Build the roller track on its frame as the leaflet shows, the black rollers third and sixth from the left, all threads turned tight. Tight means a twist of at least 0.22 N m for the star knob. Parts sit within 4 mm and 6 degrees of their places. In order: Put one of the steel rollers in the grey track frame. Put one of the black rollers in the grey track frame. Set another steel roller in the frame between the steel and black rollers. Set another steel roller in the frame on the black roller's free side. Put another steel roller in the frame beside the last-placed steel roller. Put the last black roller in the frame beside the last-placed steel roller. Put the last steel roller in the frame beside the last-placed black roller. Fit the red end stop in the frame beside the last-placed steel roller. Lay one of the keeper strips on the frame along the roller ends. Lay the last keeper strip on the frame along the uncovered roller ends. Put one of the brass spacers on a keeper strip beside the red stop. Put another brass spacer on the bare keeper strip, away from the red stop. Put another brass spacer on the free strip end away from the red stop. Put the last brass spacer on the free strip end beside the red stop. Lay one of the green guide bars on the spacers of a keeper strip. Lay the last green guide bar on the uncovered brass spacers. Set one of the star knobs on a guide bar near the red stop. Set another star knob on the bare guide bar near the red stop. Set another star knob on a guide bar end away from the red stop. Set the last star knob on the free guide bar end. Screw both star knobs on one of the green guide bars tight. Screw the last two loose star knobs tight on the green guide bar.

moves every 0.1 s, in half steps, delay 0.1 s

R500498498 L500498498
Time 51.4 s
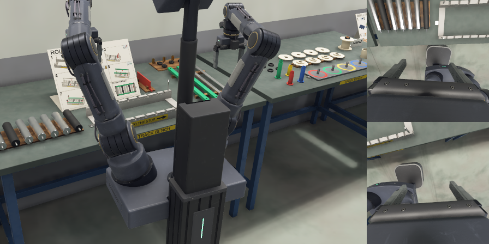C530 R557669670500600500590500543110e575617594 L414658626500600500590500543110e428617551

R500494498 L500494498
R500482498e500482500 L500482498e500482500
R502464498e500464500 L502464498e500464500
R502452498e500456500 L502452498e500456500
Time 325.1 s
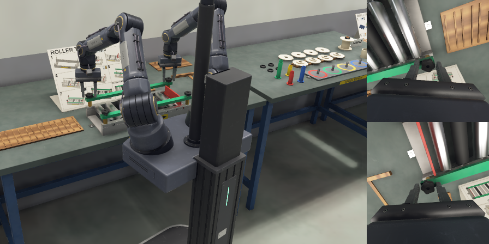C530 R495722742500600500405500469043e539614699 L405722685500600500402500482042e456624639

R500498496
R500498496500502500486 L500498498500500500486
hold
R500498498
hold
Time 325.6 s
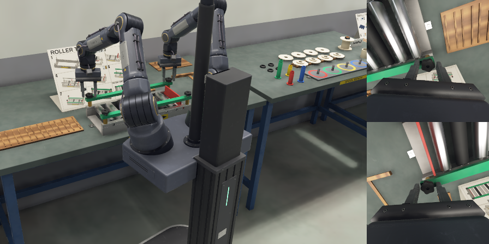C530 R494722741500600500405500470039e539614699 L405722685500600500402500482041e455624639

hold
hold
R500498498500524500495 L500498496500524500500
R500498498500566500500e478494491 L500498496500568500495
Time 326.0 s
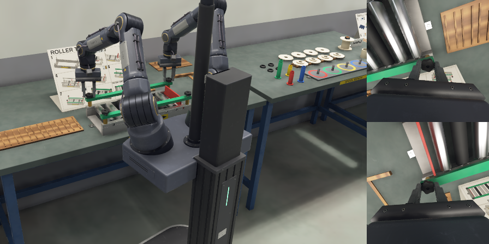C530 R495722741500600500404500472033e539614699 L405722685500600499401500484033e455623639

R500498498500596500500 L500498496500596500500
R500498498500606500500 L500498496500606500500
R500498498500606500500 L500498496500606500500
R500498498500606498500 L500500496500606498500
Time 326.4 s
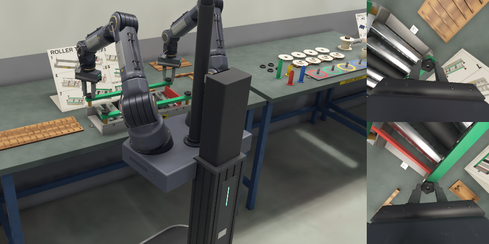C530 R495722741499600500405500532033e535612697 L405722685500600500410500544032e450621636

R500498498500606498500 L500500496500606498500
R500498498500606500500 L500500496500606500500
R502498498500606500500e464498483 L500500496500606498500
R502498498500608498500 L500500496500608498500
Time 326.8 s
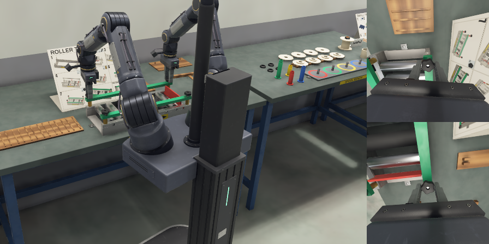C530 R495722741499600500466500594033e527611692 L405722685500600500479500598032e441620630

R500498498500608498500 L500500496500608500500
R500498498500608500500 L500500496500606500500
R500498498500604500500 L500500496500604500500
R502498498500606500500 L500500496500606500500
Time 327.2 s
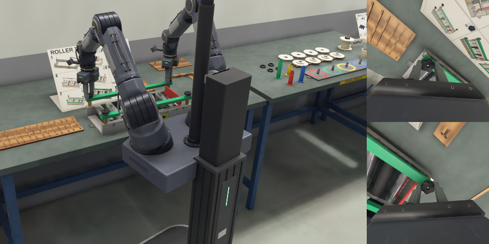C530 R495722741500600500536500593033e522611690 L405722685500600500547500588032e436620627

R502498498500606500500 L500500496500606500500
R502498498500608500500e456508483 L500500496500608500500
R500498498500606500500 L500500496498606500500
R500498498500606500500 L500500496498606500500
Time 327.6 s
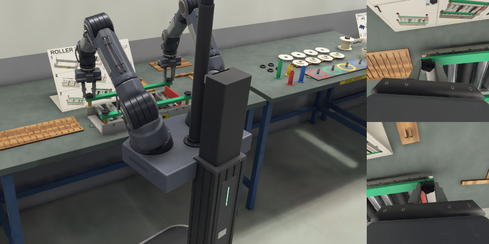C530 R495722741500600500596500528033e512612684 L405722685500600500599500516032e428622622

R500498498500604500500 L500500496500604500500
R500498498500604500500 L500500496500604500500
R502498498500606500500 L500500496500606500500
R502498498500606500500e453522481 L500500496500606500500
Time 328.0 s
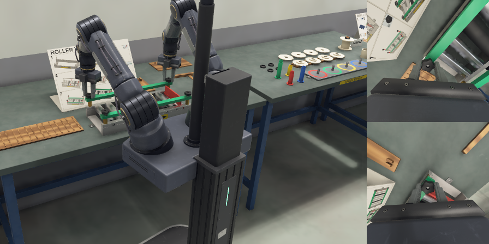C530 R495722741500600500587500451033e504614681 L405722685500600500580500440032e422624619

R502498498500608500500 L500500496500608500500
R500498498500608500500 L500500496500608500500
R500498498500604498500 L500500496500604500500
R500498498500606498500 L500500496500606500500
